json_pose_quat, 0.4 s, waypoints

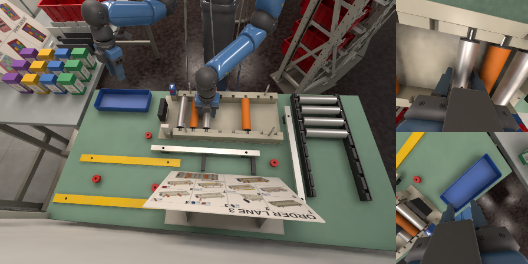R 365 -320 186, 19 -7 -98, -34 -94 0, 40. L 378 60 40, 1 0 -100, 19 -98 0, 47. Base. Camera 785 171 730, -40 -17 -90, -26 96 -6
{"right": {"position": [0.365, -0.320, 0.186], "rotation": [0.017, 0.979, -0.174, 0.101], "gripper": 0.040}, "left": {"position": [0.378, 0.060, 0.040], "rotation": [0.001, -0.996, -0.094, -0.003], "gripper": 0.047}, "base": [0.000, 0.000, 0.000]}

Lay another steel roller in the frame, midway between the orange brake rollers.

{"left": {"position": [0.377, 0.071, 0.076], "rotation": [0.001, -0.997, -0.076, -0.003]}}
